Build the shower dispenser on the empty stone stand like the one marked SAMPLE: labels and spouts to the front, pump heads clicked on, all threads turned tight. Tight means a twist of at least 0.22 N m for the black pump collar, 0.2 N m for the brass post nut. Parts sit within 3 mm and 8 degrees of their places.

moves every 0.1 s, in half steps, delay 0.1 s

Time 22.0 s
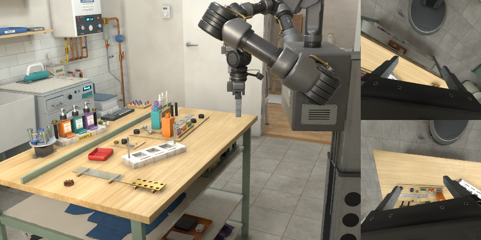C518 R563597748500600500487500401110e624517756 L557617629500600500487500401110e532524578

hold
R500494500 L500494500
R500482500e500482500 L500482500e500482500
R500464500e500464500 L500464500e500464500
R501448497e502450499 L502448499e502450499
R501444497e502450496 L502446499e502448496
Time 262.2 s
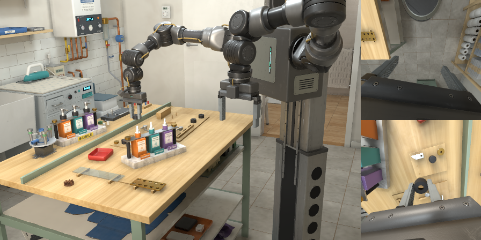C518 R444645710500600500408499539032e481547750 L545599540500600499576500435110e592511506

R520452367498396498500
R520456367500396500500
R517462371500398500500e474460398
R517480377500404500500e478470397
R514500395500416500500e483484407
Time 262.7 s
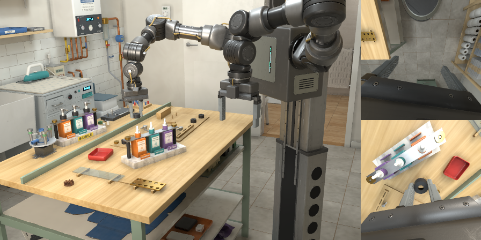C518 R448635681500600500408500461032e472538727 L545599540500600499576500435110e592511506

R512514425500438500500
R507518452498462500500
R503512480498484500500
hold
hold
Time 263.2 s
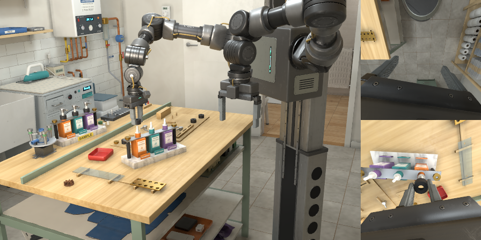C518 R451636661500600500443500418032e469537711 L545599539500600500576500435110e592511506

R500500502500500500500
R500500500
hold
hold
R500504500
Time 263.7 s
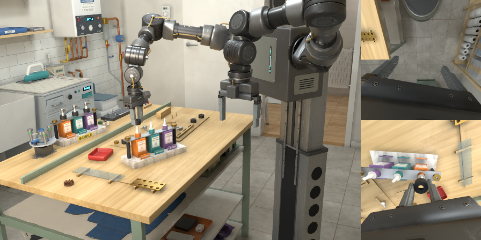C518 R451636660500600500444500417032e469537711 L545599539500600500576500435110e592511506

R500512500
R500524500
R498534500
R500540500
R500538498
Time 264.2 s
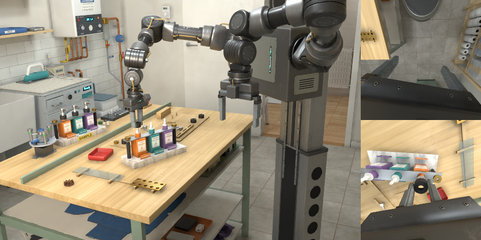C518 R451640660500600500444500417032e469540710 L545599540500600500576500435110e592511506

R500528500
R500518500
R502510500
R502512500
hold
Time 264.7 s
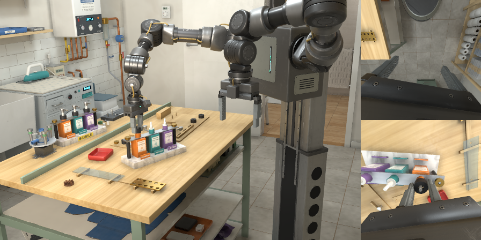C518 R451645660500600500444500417032e468543709 L545599540500600499576500435110e592511506

hold
R502510502
R502506502
R502504502
R504504500
hold
